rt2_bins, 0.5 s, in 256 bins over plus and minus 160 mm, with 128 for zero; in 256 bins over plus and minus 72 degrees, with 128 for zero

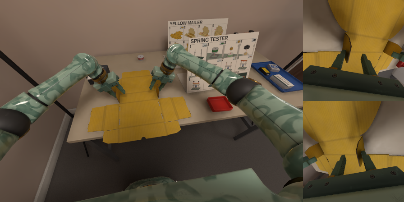R 585 -99 68, -2 39 -92, 1 -92 -39, 45. L 574 104 69, 1 -40 -92, 0 -92 40, 46. Base. Head -9 53. Camera 158 -11 519, 60 -9 -80, -15 -99 0

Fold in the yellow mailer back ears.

0 127 162 106 133 128 128 150 129 94 105 123 128 128 150 128 128 128 128 128
